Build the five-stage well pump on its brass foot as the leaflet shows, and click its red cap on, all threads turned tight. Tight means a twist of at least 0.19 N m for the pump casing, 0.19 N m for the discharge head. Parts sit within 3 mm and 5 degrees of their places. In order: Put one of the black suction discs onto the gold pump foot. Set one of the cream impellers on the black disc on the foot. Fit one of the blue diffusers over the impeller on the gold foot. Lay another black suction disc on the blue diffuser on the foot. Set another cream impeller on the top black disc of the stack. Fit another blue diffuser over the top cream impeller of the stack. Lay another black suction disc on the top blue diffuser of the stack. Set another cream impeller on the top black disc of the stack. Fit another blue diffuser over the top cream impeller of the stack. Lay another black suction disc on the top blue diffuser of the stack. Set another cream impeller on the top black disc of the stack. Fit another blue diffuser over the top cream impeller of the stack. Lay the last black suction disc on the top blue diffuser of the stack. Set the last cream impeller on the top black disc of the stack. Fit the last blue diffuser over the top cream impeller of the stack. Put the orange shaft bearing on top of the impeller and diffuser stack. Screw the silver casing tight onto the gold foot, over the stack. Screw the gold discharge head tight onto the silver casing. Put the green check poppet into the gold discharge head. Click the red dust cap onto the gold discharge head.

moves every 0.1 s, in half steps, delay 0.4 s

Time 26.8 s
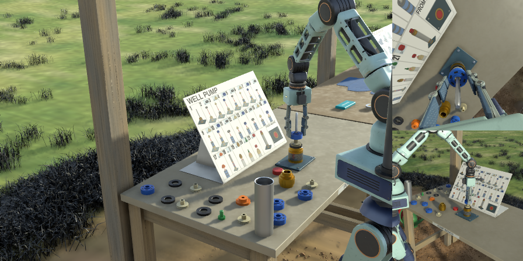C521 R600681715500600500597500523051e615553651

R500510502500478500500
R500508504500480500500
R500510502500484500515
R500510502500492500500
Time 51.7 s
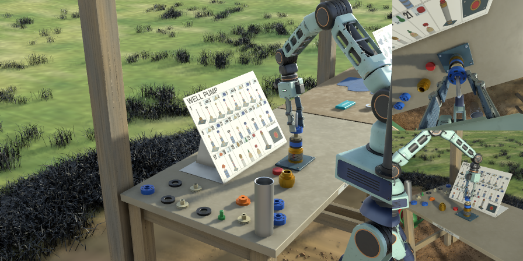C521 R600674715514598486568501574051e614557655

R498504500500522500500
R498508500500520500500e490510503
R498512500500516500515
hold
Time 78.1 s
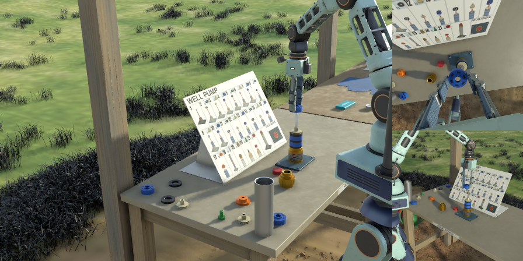C521 R598649712498600500555501583050e625540639

R500500500
R500500500500500500500
R500500500
R500502500
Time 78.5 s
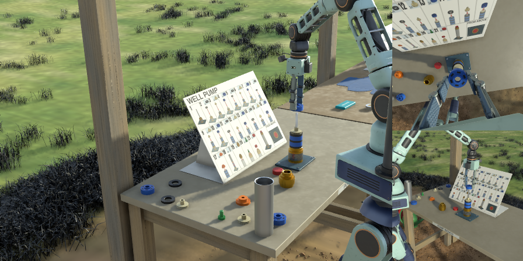C521 R599649715498600500555501583050e625541641

R500510500
R500518498
R500522498
R500524498
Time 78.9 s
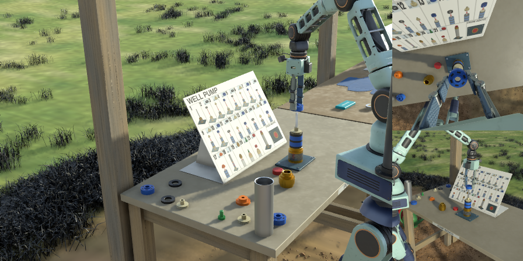C521 R599649715499600500556501583050e625541641

R500540500
R500556500
R500570500
R500570500500502500500
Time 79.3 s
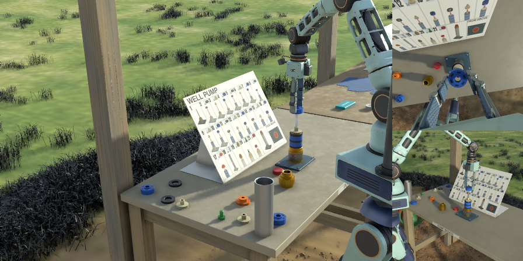C521 R599652715499600500556501583050e624542642

R498552500500506500500
R496528502500510500500
R500510500500518500500
R502508496500524502500
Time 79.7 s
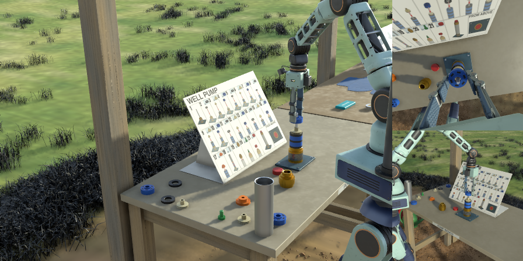C521 R599664715499600500556501583050e623545646

R502506498500524500500
R498502500500522500500
R498508500500518500500
R498512500500516500515
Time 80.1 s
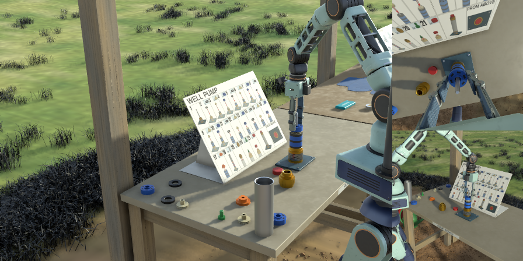C521 R599671715499600499562501578050e621549649

R500510500
R500502500
hold
R500500500
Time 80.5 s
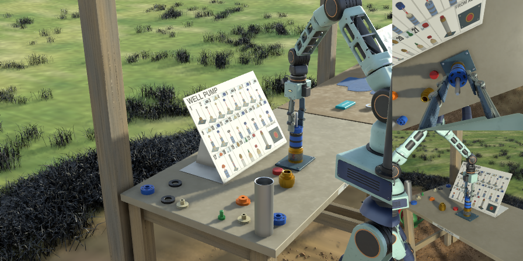C521 R599673715498600500574501567050e619549649

hold
hold
R487474511
R472448519
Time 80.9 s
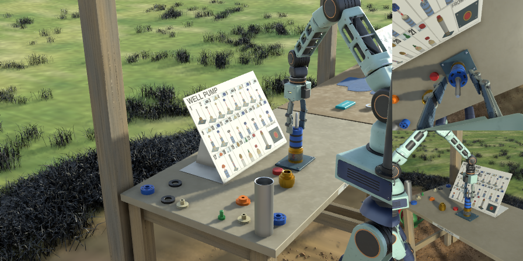C521 R599674715498600500577501564066e619550649

R456430513502498502500
R445426502
R436428483504498502500
R430438464504496502500
R428450447504496502500
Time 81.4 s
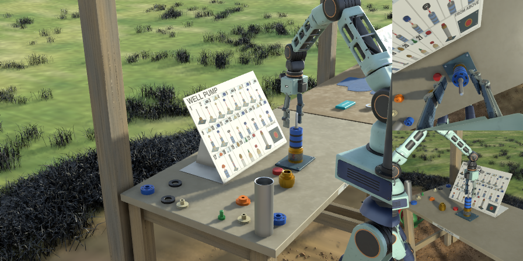C521 R595666717498600500577501564066e618549648

R424462439504496504508
R423474433504496504500
R425484431504496502500
R425490431504496504500
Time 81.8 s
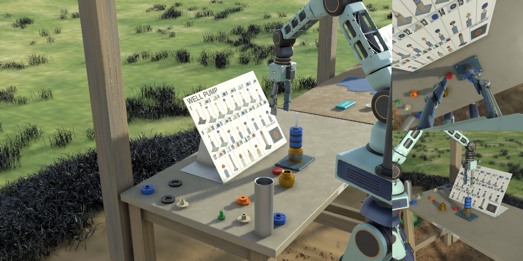C521 R581652712496600503575501566066e617544641

R422498429504494504500
R419504430504494504500e476496465
R419510434504494504500
R417516438506496505500
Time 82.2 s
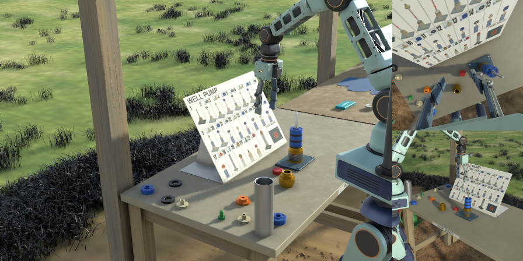C521 R562646696493600506573501568074e614538628

R416520442506496505500
R416526446503494506500
R413530452503494506500
R410536459504494504500
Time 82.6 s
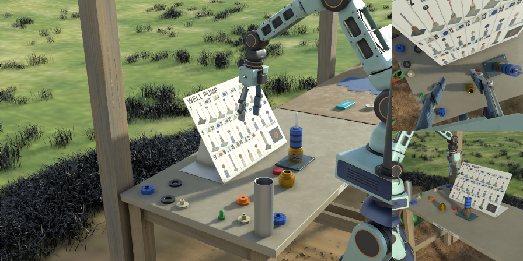C521 R547648683490599509570500571074e610538623

R409540465506494505500
R412546476505496507500
R411548484503496506500
R412552492503496506500
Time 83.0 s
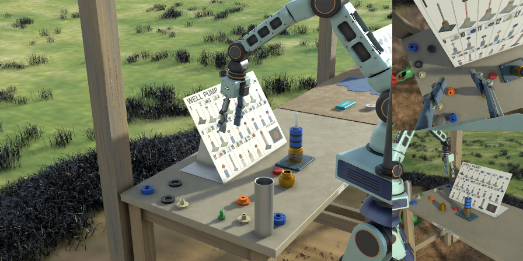C521 R525655671486598512567500574074e598544619

R413556500503494506500
R414562510503494506500
R417564519505496507500
R423568525
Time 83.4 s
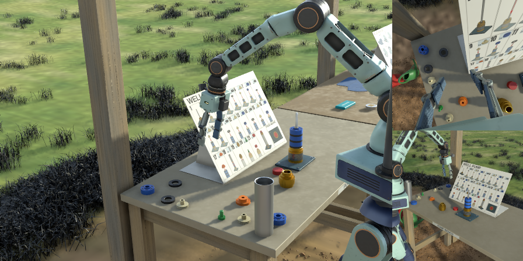C521 R508664667483597514565500576074e588552619

R430568530504496504500
R442566534504496504500
R452562533503496506500
R467554526
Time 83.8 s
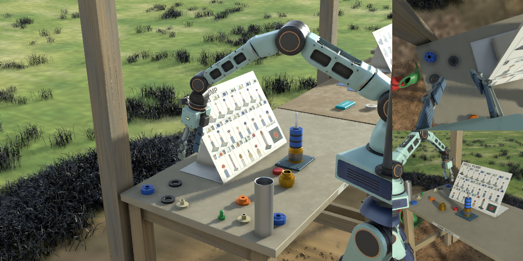C521 R489677669479596516562500578074e575568622

R479544522
R488524513502500502500
hold
hold
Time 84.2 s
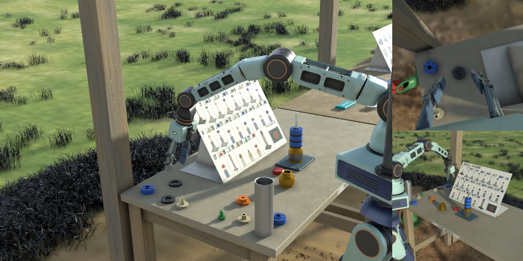C521 R477691675477596517560500580074e567590627

hold
R500526500
R502548500
R502550500
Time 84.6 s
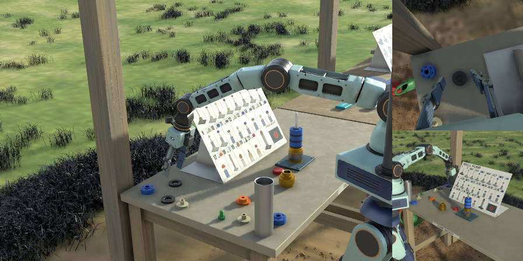C521 R475696677476595518560500580074e566598629

R500536502502500502467
R500524500
R500516500500498500500
hold
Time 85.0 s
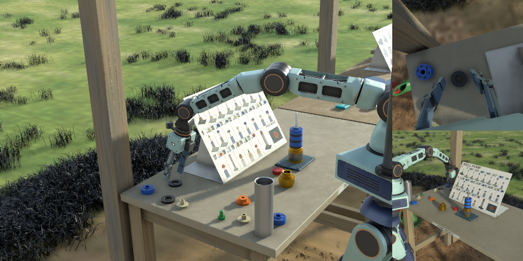C521 R475702677476595518560500580074e565602629

hold
hold
hold
hold
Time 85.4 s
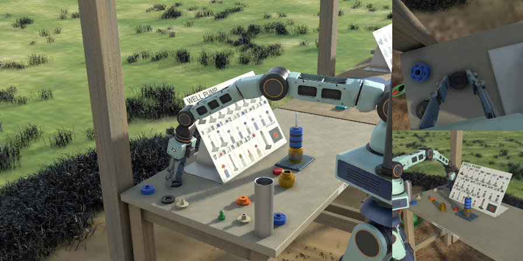C521 R475707677475595518560500580051e565605629

R507480495
R514458487
R522434480
R531428473500500500500
R542420471
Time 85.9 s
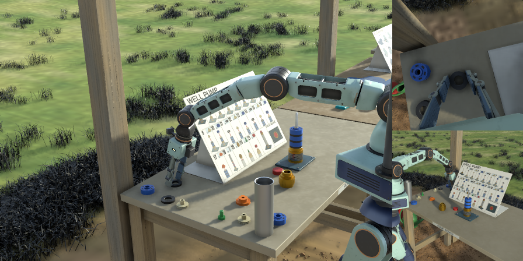C521 R475707677475595518560500580050e565606630

R552414468
R562414473
R569418482498498498500
R575420495
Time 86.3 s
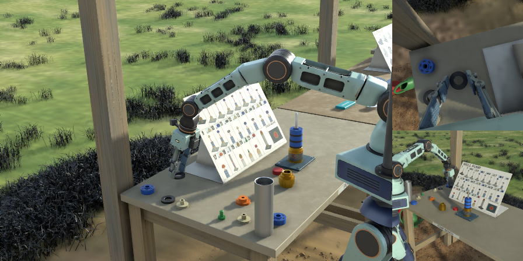C521 R480695673474595519560500580050e567588626

R580424505
R583432516
R586442526
R588446536500498498500
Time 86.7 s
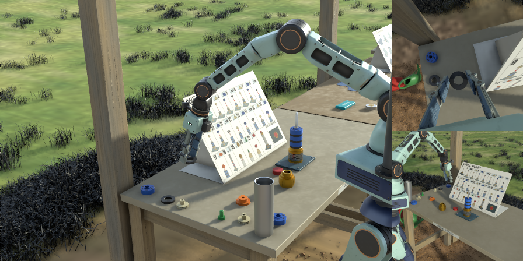C521 R493677667474595519559501581050e578564621

R590450543
R589460549
R591466553
R590470555
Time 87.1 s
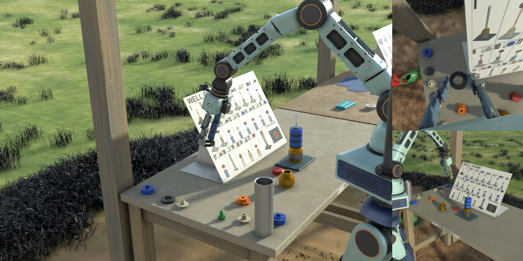C521 R511662670474595518559501581050e593548621

R588476556e549480508
R592480559500498498500e545484507
R590484557
R592488555
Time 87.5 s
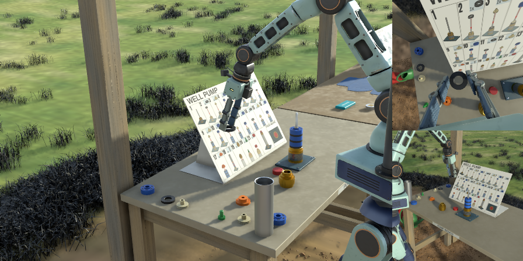C521 R531652680474595518558500582050e608539623

R592494555500500500500
R593496553
R595500551
R599502550500498498500
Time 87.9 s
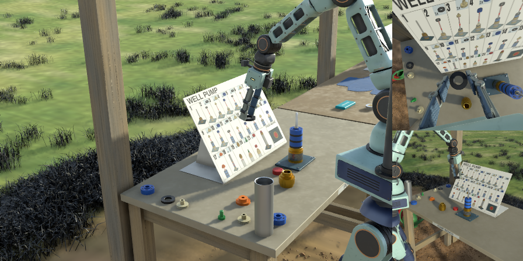C521 R551648692474595518557500582050e618535625

R597506547
R590508541
R585510534
R573510527
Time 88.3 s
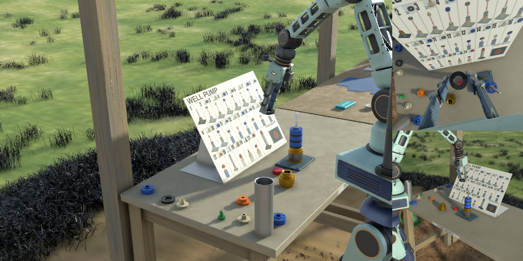C521 R571647703474595518557500582050e627534628

R556508521
R531504512
hold
R500500500
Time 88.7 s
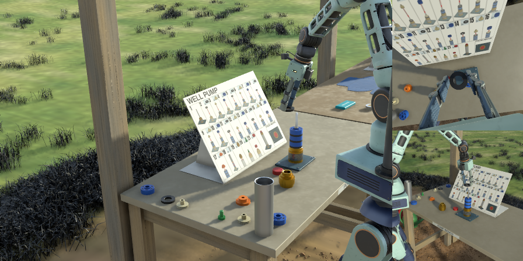C521 R592648712474595517556500583050e634534632

hold
R500502500
R498510500
R498522498
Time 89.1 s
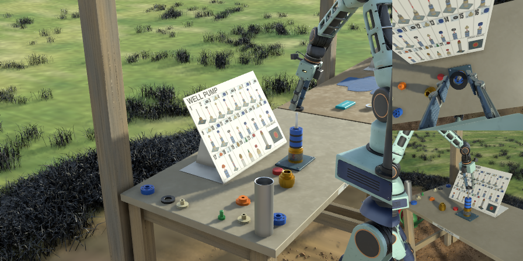C521 R600650715475595517556500583050e637534633

R498538498
R500552500
R500562500
R500564500
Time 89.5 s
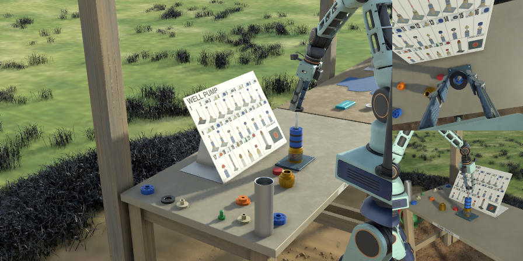C521 R599650715475595517556500583050e637535634

R500550500
R500530500500500500500
R500518498
R500510500500500500516
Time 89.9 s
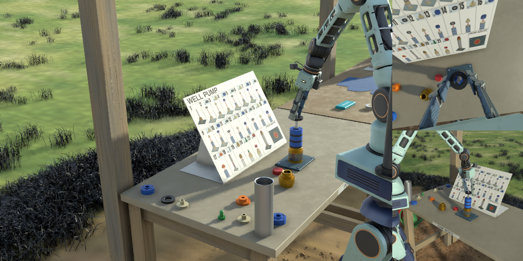C521 R599661715475595517556500583050e636538640

R500506500
hold
hold
hold
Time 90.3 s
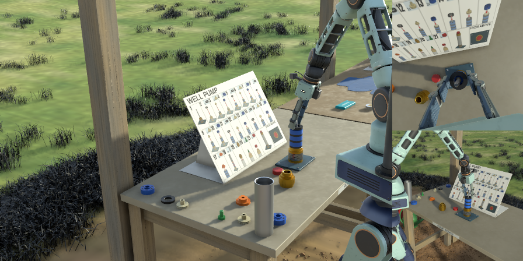C521 R599669715475595517556500583050e635541644

hold
R483480504
R463462504
R444458496498500498500
R430462482
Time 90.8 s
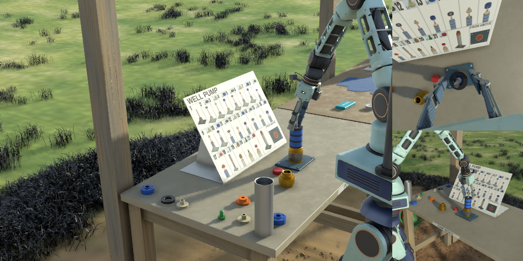C521 R599670715475595517556500583066e635541645

R417470466498500496500
R411480453496500496500
R411490448496500496500
R414496446496502496500
